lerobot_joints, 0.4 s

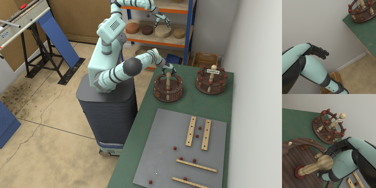R joints 142 54 -113 124 99 -64 111, 456 -54 1047, -1 -1 -100, 99 14 -1, 37, tips 12 15 104, 20 64 105, 5 64 105. L joints 62 127 -30 123 131 -74 52, 401 369 1147, 0 0 -100, -100 0 0, 81, tips 13 10 103, 18 -89 104, 3 -90 105. Torso joints 207. Base. Camera 452 -1070 2014, -12 65 -75, 99 10 -8
{"right_j1.pos": 142.3, "right_j2.pos": 54.0, "right_j3.pos": -113.3, "right_j4.pos": 123.5, "right_j5.pos": 99.1, "right_j6.pos": -64.2, "right_j7.pos": 110.6, "right_grip.pos": 46, "right_thumb_x.pos": 12.3, "right_thumb_y.pos": 14.7, "right_thumb_z.pos": 104.2, "right_index_x.pos": 19.8, "right_index_y.pos": 64.5, "right_index_z.pos": 105.3, "right_middle_x.pos": 5.5, "right_middle_y.pos": 64.2, "right_middle_z.pos": 105.4, "left_j1.pos": 61.7, "left_j2.pos": 126.6, "left_j3.pos": -29.9, "left_j4.pos": 123.0, "left_j5.pos": 131.0, "left_j6.pos": -74.0, "left_j7.pos": 52.1, "left_grip.pos": 100, "left_thumb_x.pos": 12.7, "left_thumb_y.pos": 10.3, "left_thumb_z.pos": 103.3, "left_index_x.pos": 17.8, "left_index_y.pos": -89.1, "left_index_z.pos": 104.2, "left_middle_x.pos": 3.4, "left_middle_y.pos": -89.6, "left_middle_z.pos": 105.2, "t1.pos": 207.0, "forward.pos": 0.0, "left.pos": 0.0, "turn_left.pos": 0.0}

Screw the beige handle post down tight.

{"right_j1.pos": 122.7, "right_j2.pos": 66.6, "right_j3.pos": -97.6, "right_j4.pos": 117.6, "right_j5.pos": 116.2, "right_j6.pos": -47.2, "right_j7.pos": 28.6, "right_grip.pos": 46, "right_thumb_x.pos": 11.6, "right_thumb_y.pos": 14.8, "right_thumb_z.pos": 104.2, "right_index_x.pos": 19.9, "right_index_y.pos": 64.6, "right_index_z.pos": 105.4, "right_middle_x.pos": 5.5, "right_middle_y.pos": 64.3, "right_middle_z.pos": 105.3, "left_j1.pos": 61.8, "left_j2.pos": 126.6, "left_j3.pos": -30.0, "left_j4.pos": 122.9, "left_j5.pos": 131.0, "left_j6.pos": -74.0, "left_j7.pos": 52.0, "left_grip.pos": 100, "left_thumb_x.pos": 12.7, "left_thumb_y.pos": 10.3, "left_thumb_z.pos": 103.3, "left_index_x.pos": 17.8, "left_index_y.pos": -89.1, "left_index_z.pos": 104.2, "left_middle_x.pos": 3.4, "left_middle_y.pos": -89.6, "left_middle_z.pos": 105.2, "t1.pos": 207.0, "forward.pos": 0.0, "left.pos": 0.0, "turn_left.pos": 0.0}
